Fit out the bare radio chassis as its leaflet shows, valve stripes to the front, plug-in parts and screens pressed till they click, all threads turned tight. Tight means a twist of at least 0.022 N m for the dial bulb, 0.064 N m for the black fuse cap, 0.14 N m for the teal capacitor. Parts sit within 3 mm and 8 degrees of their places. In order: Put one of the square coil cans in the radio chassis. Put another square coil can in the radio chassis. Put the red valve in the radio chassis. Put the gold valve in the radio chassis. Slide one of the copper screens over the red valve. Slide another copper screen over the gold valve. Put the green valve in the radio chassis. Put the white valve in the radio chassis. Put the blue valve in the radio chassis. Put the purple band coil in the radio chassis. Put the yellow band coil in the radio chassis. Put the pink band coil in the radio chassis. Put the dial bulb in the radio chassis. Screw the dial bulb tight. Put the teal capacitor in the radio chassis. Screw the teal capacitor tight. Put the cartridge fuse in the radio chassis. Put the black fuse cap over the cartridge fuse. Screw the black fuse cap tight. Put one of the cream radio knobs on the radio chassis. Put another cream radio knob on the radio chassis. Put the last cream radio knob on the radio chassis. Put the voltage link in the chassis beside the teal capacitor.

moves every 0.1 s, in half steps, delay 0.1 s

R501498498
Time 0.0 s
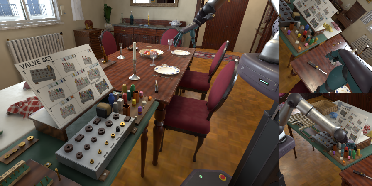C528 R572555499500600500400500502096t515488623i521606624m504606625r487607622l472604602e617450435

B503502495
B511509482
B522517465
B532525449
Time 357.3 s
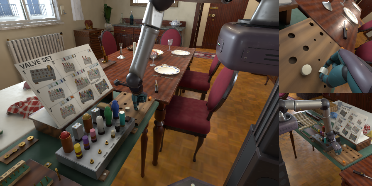C528 R499631437497600491526509596006t516533624i515561625m507545562r490543556l478542551e522494421

Rt501500500i500499500
Rt500498500i500502500
Rt500496500i500504500
R503500499t500491500i500509500m500500502r500499502l500499501
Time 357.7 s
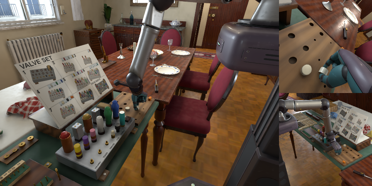C528 R499631437497600491526509596009t516531624i515563625m507545562r490543556l478542551e522494421

Rt499492500m500497504r500500504l500499504
Rm500498507r500499504l500499503
Rm499499507r500497504l501499505
Rm499500506r500498504l501499504
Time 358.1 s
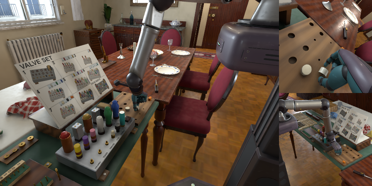C528 R499631437497600491526509596020t515523624i515572625m507543568r490542560l478540554e522494421

Rm500501504r500499505l501499504
Rm500500502r500501503l500500502
R501496498m500500502r500500502
R501488498m500500501l500500501
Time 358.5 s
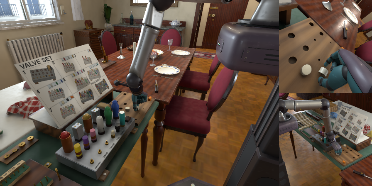C528 R499631437497600491526509596020t515522624i515572626m506543573r490540565l478539559e522494421

R503480499
R503468499499498502500
R503458499501496503500
R502458501503484507500e508460510
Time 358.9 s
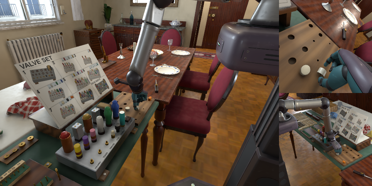C528 R499628437497600491525509596020t515522624i515572626m506543574r490540566l478539560e522491422

R503470502505464513500
R506484502505446521500
R507494500504436527500
R506498499501432530500
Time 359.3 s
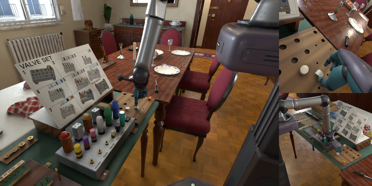C528 R499623437491599493504508600020t515522624i515572626m506543574r490540566l478539560e524485423

R507500497499430531500
R506500499496428531500
R504500501493428532500e639532580
R503500502490430529500
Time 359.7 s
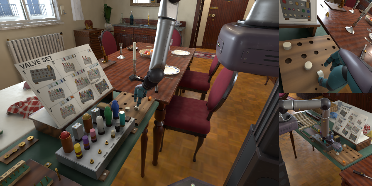C528 R499623437479597486464506593020t515522624i515572626m506543574r490540566l478539560e535487432

R503502502489434527500e668548565
R505502503489440524500
R505500503490452518500
R504498505493464514500
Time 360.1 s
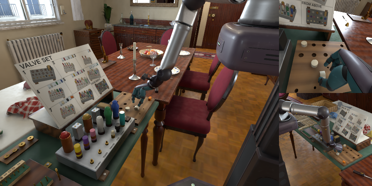C528 R499624436474592471432504573020t515522624i515572626m506543574r490540566l478539560e559493444

R502498504493474510500
R501500503493478510500e603560497
R501500506494480508500e589554493
R503500507497480508500
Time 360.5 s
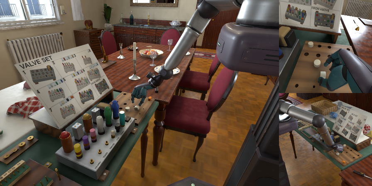C528 R499624437474589463421503561020t515522624i515572626m506543574r490540566l478539560e578501446

R503504507494472508500e471494500
R502504504488460511500
R500504500483452510500
R499506497483454508500
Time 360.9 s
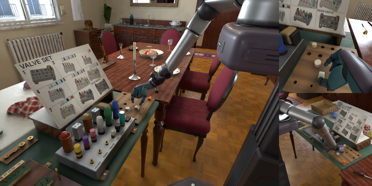C528 R500624438476586455412500547020t515522624i515572626m506543574r490540566l478539560e578503445

R502506497487466505500
hold
hold
hold
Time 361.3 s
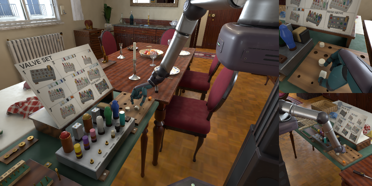C528 R500625438482582445405500530020t515522624i515572626m506543574r490540566l478539560e563503443

R499500497
hold
hold
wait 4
R501514496500502500500
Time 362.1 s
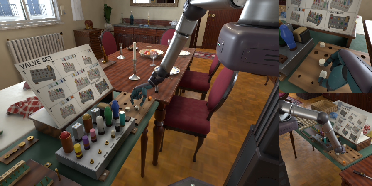C528 R500625438482582445405500530020t515522624i515572626m506543574r490540566l478539560e562503443

R501528496500504500500
R501538496500506500500
R502536497
R502524497
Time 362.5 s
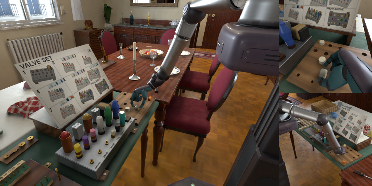C528 R500630437481582446405500532020t515522624i515572626m506543574r490540566l478539560e562507442

hold
hold
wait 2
Rt500504500i500495500
hold
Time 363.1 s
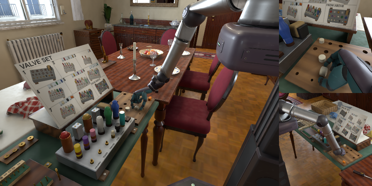C528 R500632437481582446406500533020t515522624i515572626m506543574r490540566l478539560e562510441

Rt500504500i500495500
Rt500503501i500496500
Rt500499500i500498499
Rt500505499i500493498m500500499r500500499l501500499
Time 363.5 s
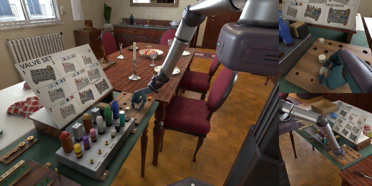C528 R500632437481582446406500533013t515527624i515566626m506543574r490540566l478539560e562510441

Rt501510497i501489497m500500497r500500497l501500497
Rt501512497i502489497
Rm500500497r500500497l501500497
Rm500500497r500500497
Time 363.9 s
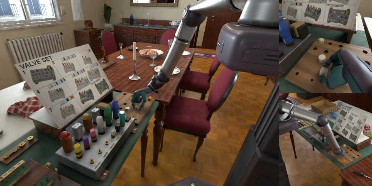C528 R500632437481582446406500533010t515528624i516563625m507543571r490540563l479539557e562510441

Rm500500497l501500498
Rt501510498m500500497r500500497l500500498
hold
R501494498m500500497r500501497l500500498
R501490498
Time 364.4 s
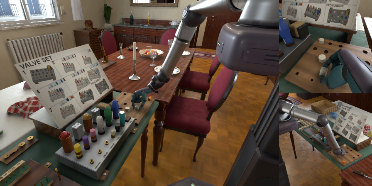C528 R500632437481582446406500533010t515528624i516564625m507543567r490540559l479539554e562510441

R501484498m500500497l500501498
R501480498
Rm500501498r500501499l500501499
hold
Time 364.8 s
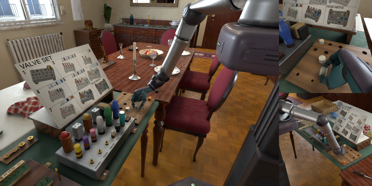C528 R500630437481582446406500533010t515528624i516564625m507543564r490541557l479540552e562508442

R501496498
Rm500501500r499501499l500501499
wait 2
Re494498498
Re473494494
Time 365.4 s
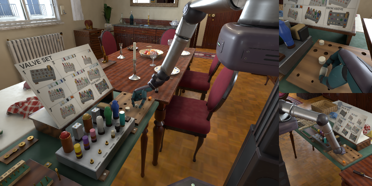C528 R500629437481582446406500533011t515528624i516564625m507545563r490542556l478541551e562507442

Re449490487
Re437488482
Re429490476
R501494498e432490476
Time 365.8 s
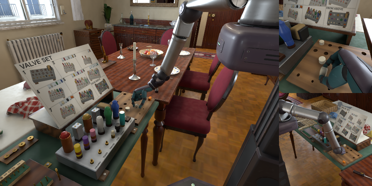C528 R500629437481582446406500533011t515528624i516564625m507545563r490542556l478541551e556505440

R501476498e448474484
R501452498
R500418500
R501392496
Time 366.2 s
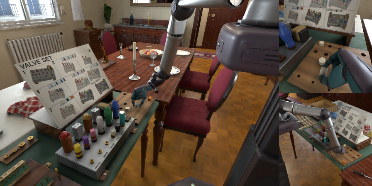C528 R500626437481582446406500533011t515528624i516564625m507545563r490542556l478541551e547501438

R495376482504500498500
R487376462509498497500e490360493
R474394434526492491500e480364479
R464416410541486486500e467372463
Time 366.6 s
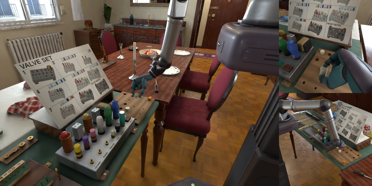C528 R499608435481583448406500533011t515528624i516564625m507545563r490542556l478541551e546482438

R460444391553480483500e442394444
R460466381556478482500e405420416
R462486378558478482500e362442373
R463494380561478485500e333460326
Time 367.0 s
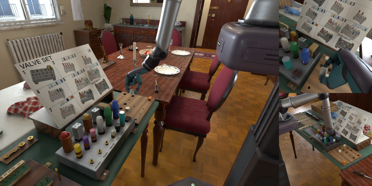C528 R493597421492595470403499525011t515528624i516564625m507545563r490542556l478541551e538463430

R463500383562480487500
R464500386566480489500
R462500388566480492500
R462502388565480493500t502510497i500490497r500501500
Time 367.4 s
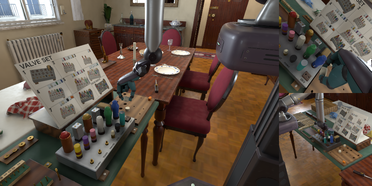C528 R487597402501600502401501513011t515528624i516564625m507545563r490542556l478541551e511457399

R461502389565480496500
R461504389565480496500
R461506389566480499500
R461512387565480500500
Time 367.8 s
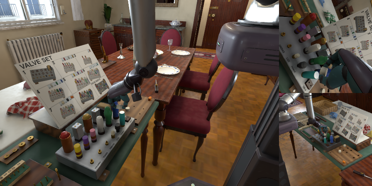C528 R481597385503593538400502502011t516528624i515564625m507545563r490543556l478541551e500461354

R461528387564478505500e570598272
R464548389562480505500
R472574406547484505500
R479588431531490504500
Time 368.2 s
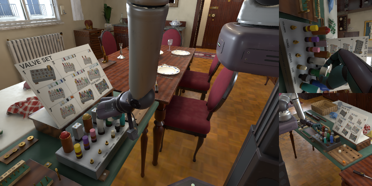C528 R474601368495573568400502491011t516528624i515564625m507545563r490543556l478541551e509475316

R489586459516496501500
R495570482
R500544493t500510498
hold
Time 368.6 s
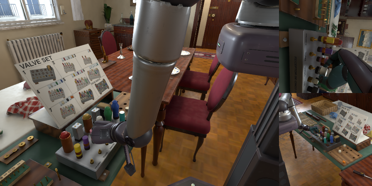C528 R471614359492563577401503487011t516528624i515564625m507545563r490543556l478541551e514492308

hold
hold
hold
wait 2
R502498504
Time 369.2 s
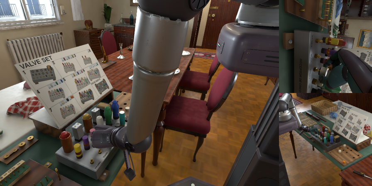C528 R471617359492563577401503487011t516528624i515563625m507545563r490543556l478541551e514495308

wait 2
R503498502
hold
Rt499510497
hold
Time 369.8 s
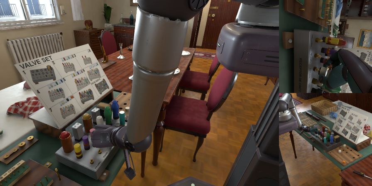C528 R471617359492563577401503487011t516528624i515563625m507545563r490543556l478541551e514495308

R502500501502500497500
R501502498504500491500
R501504498505500486500
R501504498
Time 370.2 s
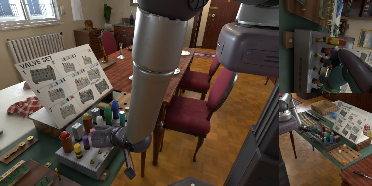C528 R471617359493562578401505487011t514528624i515564625m507545563r490543556l478541551e514495308

R502504501
R502506501
R502508501
R502508501
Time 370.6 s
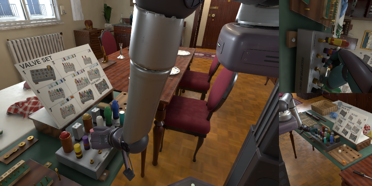C528 R471618359496561579401509487011t514528624i515564625m507545563r490543556l478541551e513495309

R503508502
R503508502
hold
hold
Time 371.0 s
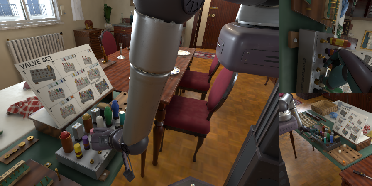C528 R471619359496561579401509487011t514528624i515564625m507545563r490543556l478541551e513496310

hold
Rt502509498i502489497
hold
hold
